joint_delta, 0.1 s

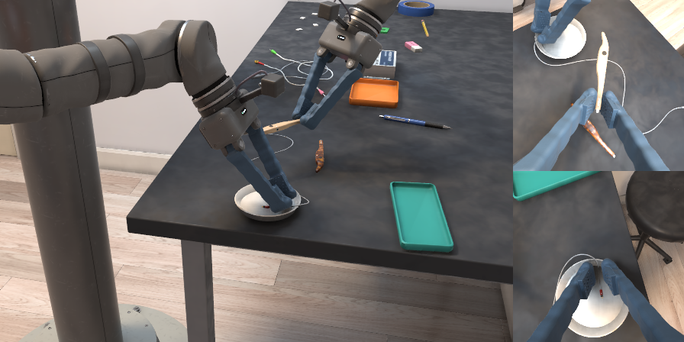R joints 51 37 -80 110 51 -86 91, 553 -103 27, 54 10 -83, 18 -98 0, 10. L joints 64 32 -77 79 133 -91 126, 517 63 82, -30 -53 -79, -87 49 0, 6. Camera 870 -792 487, -40 78 -48, 89 46 0

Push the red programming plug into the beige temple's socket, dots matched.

R483507499508433531504500 L500500500500500500500494
